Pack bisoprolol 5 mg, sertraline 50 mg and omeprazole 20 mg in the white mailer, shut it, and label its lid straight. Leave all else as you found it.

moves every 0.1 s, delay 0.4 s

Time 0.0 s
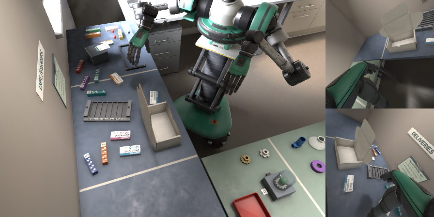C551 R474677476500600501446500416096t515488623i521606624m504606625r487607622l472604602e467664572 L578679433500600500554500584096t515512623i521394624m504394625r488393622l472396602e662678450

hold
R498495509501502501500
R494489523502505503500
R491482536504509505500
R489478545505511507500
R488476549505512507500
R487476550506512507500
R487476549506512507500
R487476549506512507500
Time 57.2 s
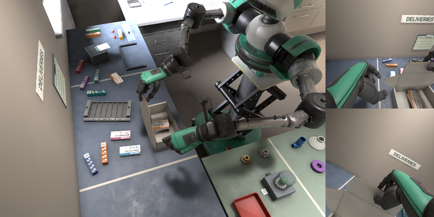C551 R483667395467589467414457471005t515531624i516558626m506543574r490540566l478539560e537635503 L509672356469581550585500552022t515479624i515428625m506457574r490460566l478461559e627642364

Rt501505498i501495498m500500499
Rt501510497i502490497m500500497r500500497l501500497
Rt501513496i502488496
R501499500500500501500m500500497r500500497
R505500502498500507500t501514496i502489496m500500497r500500497l501500497e498495506
R511502504496500514500m500500497
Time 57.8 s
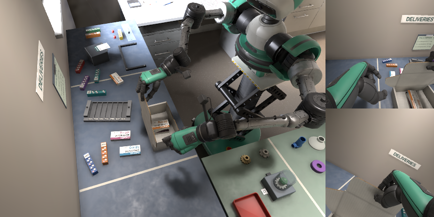C551 R483667396467589467414457471000t515534624i517551625m506543574r490540566l478539560e537635503 L509672356469581550585500552022t515479624i515428625m506457574r490460566l478461559e627642364

R514503506494500518500m500500497r500500497
R515505505494500518500t501513496m500500497r500500497l500500498
R514506505494500518500
R514507504495500518500m500500497r500501498l500501498
R514510505495500518500e499507499
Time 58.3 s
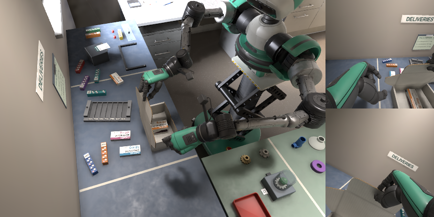C551 R485667396459584465419449472000t516534624i518549625m506543569r490540561l479539555e536634506 L509672356469581550585500552022t515479624i515428625m506457574r490460566l478461559e627642364

R515513505494500518500
R513517504494500518500m500501498r499501499l500501499
R510520503495500518500
R507524502495501517500e501533493
R504527502495501517500r500501499l500501499e502539492
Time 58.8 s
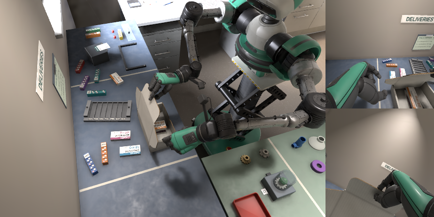C551 R492669399437564456438424478000t516534624i519549625m506544565r491540558l479540552e535637509 L509672356469581550585500552022t515479624i515428625m506457574r490460566l478461559e627642364

R501530501496501516500e505541492 Le500496500
R497529500496500516500e508540490
R494527499495500516500i500488495m500501500r500502499e511540490
R493526498496501515500e514538488
R494519499498501510500e511526491
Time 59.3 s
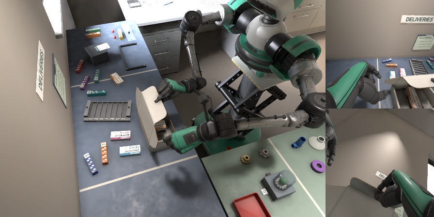C551 R497677400421537450464407488000t516538624i519550625m506545563r490541557l478541551e535649506 L509672356469581550585500552022t515479624i515428625m506457574r490460566l478461559e627642364

hold
hold
hold
R498503501t502507498i502488496
R501502502t501502499i501496499e498504505
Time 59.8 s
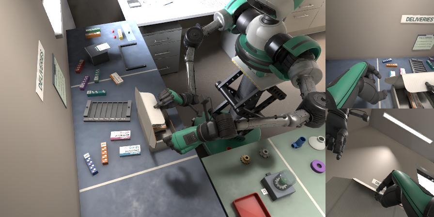C551 R496686399415511448490401497000t515537624i516554626m506545563r490543555l478542551e540666501 L509672356469581550585500552022t515479624i515428625m506457574r490460566l478461559e627641364

R510498505t500499500i500501500e495505511
R518495509501501497500i500501500e493501514
R520492514502502494500t500498500i500501500e490494516
R516491518502504489500t500497500i499504500e489490518
R507492519503504485500t500494500i499509500m500499502r500499501l500499501
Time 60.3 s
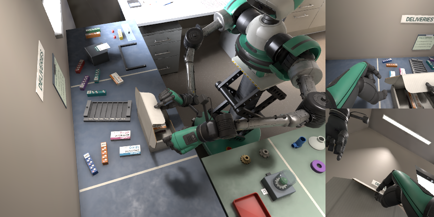C551 R497686400415510448490401497000t515537624i516555627m506545563r490543555l478542551e540667501 L509672356469581550585500552022t515479624i515428625m506457574r490460566l478461559e627641364

R498493518503504482500t500489500i498517498m500499505r500499502
R494494518503505482500t500485500i499514498r500498506l501498505
R494494518503505482500t500490500i499511499m500497505r500499504l501499504
R494494518503505481500t500496500m500499504r500498506l501498504e493491518
R494494518503504481500m500499504r500499505l501498503 L500500500
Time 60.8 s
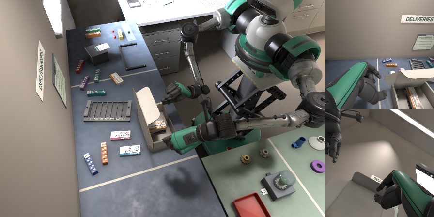C551 R505683408416526452473404494005t515532624i516559627m506545564r490543556l478541551e535664510 L509672356469581550585500552022t515479624i515428625m506457574r490460566l478461559e627641364

R494494518503504481500 L493505500500499499500
R493494518503504482500m500500502l500500502 L486509500
R493494518503505482500m500501502r500500501 L481512500500498500500
R493495518504505481500e497492513 L481511500500498500500
R493495518503504481500l500501501e497491513 L481512500500498500500
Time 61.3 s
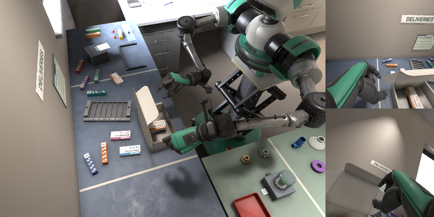C551 R502681418426555461443418492022t515521624i515573625m506543571r490540564l479538557e531661520 L509672356469581550585500553022t515479624i515428625m506457574r490460566l478461559e627641364

R492494518502504481500 L483510500
R489495518501503481500m500500501 L489507500500499500500
R486496518499502481500
R483497518496500482500
R481498517494499482500 L501500500
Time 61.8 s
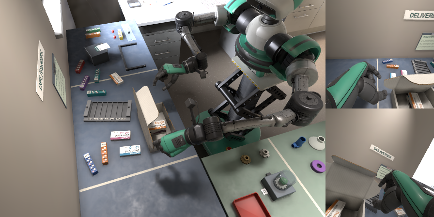C551 R498679427446578469419441493022t515521624i515573625m506543573r490540566l479539559e529657528 L499678355468581549584500555022t515479624i515428625m506457574r490460566l478461559e618643367

R478498516491498483500
R475500515489497484500e502503524
R474501514488497486500e502503524
R474500512487497487500
R473502510487497487500
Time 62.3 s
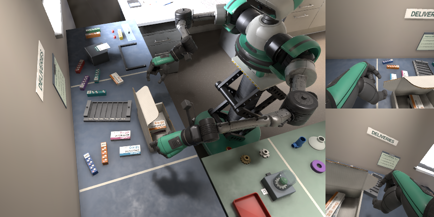C551 R491678436474590466404471496022t515521624i515573625m506543574r490540566l479539559e528657537 L498680355468581549583499555022t515479624i515428625m506457574r490460566l478461559e615644368

R472500506487496488500
R474501496491498492500
R479500487495499496500
R488499487
hold
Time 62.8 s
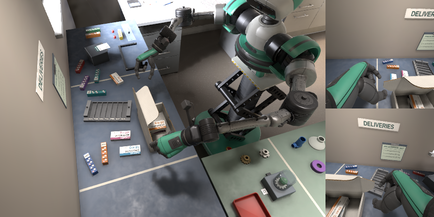C551 R478678441498585447400495494022t515521624i515573625m506543574r490540566l479539559e529660547 L497680355468581549583500555022t515479624i515428625m506457574r490460566l478461559e615644368

hold
hold
R500500501
hold
R499503497t500504500i500495500 L498503501t500495500i500504500
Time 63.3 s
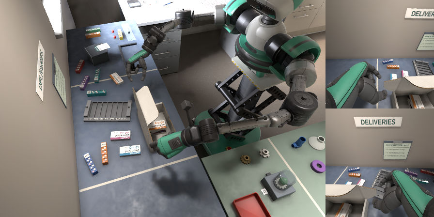C551 R471678437504581441400500493022t515521624i515573625m506543574r490540566l479539559e529661543 L497680355468581549583499555022t515479624i515428625m506457574r490460566l478461559e616644368

R497507493 L493509504500499500500
R495510490500499500500i500495500 L489514507t500495500
R494512490t500503500i500495500 L488516508500499500500t500496500i500504500
R494512489500499500500i500495500 L488516508500499500500t500496500
R495512489t500503500i500495500 L488515507t500496500i500504500
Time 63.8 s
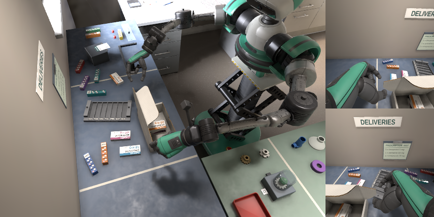C551 R470679436504581441400500493019t515523624i515571625m506543574r490540566l479539559e529661543 L497680356468581549583499555019t515477624i516430625m506457574r490460566l478461559e615644368

R495511489500499500500t500503500i501495500 L491512506t500496500i500504500
R495512489t500503500i501495500e501500489 L496506504t500496500i500504500
R496509492500499501500t500503500i501495500 L499501501t500496500i500504500
R498504496t500503500i500495500 Lt499496500i500504500
Rt500504500i500495500 Lt499496500i500504500
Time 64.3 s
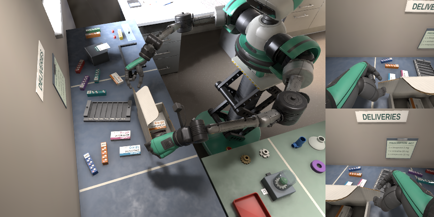C551 R468685431505581442400500491011t515527624i515563625m506543574r490540566l479539559e529663537 L491689360467581549583499556009t516470624i516435625m506457574r490460566l478461559e610647370

Rt500504500i501495500 Lt499495500i500505500
Rt500504501i501494500 Lt500495500i500505500
Rt500504500 Lt500495500i500505500
Rt500505500 Lt500495500i500505500
Rt500506500 Lt500497499i500503499
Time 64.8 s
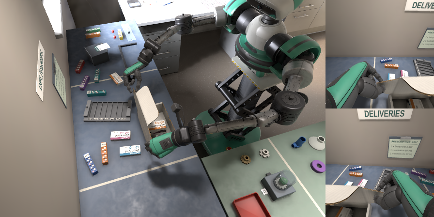C551 R466689428505581442401499490003t515532624i516556626m506543574r490540566l479539559e529663533 L490689360467581549582500557000t515464625i516441625m506457574r490460566l478461559e609647371

Rt500504499i500496499 Lt501493497i501507497m500500498r500500498l501500499
Rt500507497i501491497m500500497r500501498l500500498 Lt501491496i502509496m500500497r500500497l501500497
Rt501507497i502489496r500500497l501500497 L502500501500495500500i501505497m500500497r500500497
Rt501509497m500500497 L504499502500488501500i501503498m500500497r500500497l501500497
R503500501500504500500t501510497m500500497r500500497l501501497 L507499504501484501500i500503498m500500497r500500497e515481493
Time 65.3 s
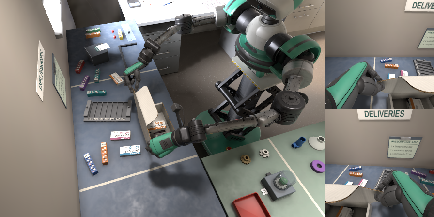C551 R466688428505581442401499490000t515537625i517552626m506543574r490540566l479539559e529663533 L490689360467581549582500557000t515461625i516446626m506457574r490460566l478461559e609647371

R506500501499511500500m500500497r500500497 L508500505501482502500i500503498m500500497r500500497l500500498
R508500502499516500500m500500497l500500498 L509500506501482502500i501503498m500500497r500500497l500500498
R509500502498518500500m500500497r500500497l500500498 L509500507502482502500
R510501501498518500500 L508500508503482502500t503490497i501503498m500500497r500499497l500499498
R511501500498518501500t503509498m500500497r500501497l500501498 L508501508503482504500
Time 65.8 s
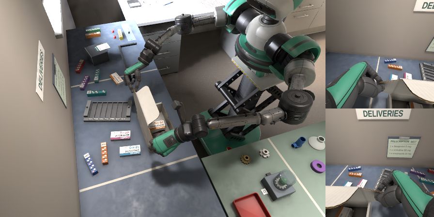C551 R466689428503581441400499494000t515537624i517550625m506543570r490540562l479540556e529663533 L492689361459580543572500569000t514462625i517449625m506457569r490460561l479461555e613643369

R512501499497518501500 L507501508503483506500i500504497m500500497l500499498
R513501498496518502500 L507501509504484509500e507504497
R513502497494517503500t503507498m500501498r499501499l500501499 L507501510504485510500t505490497i501506497m500499498r500499499l500499499
R512502496492515504500 L507501512505486512500t505494498
R513503495490514505500 L506502514505487513500t506496499m500499499r500499499
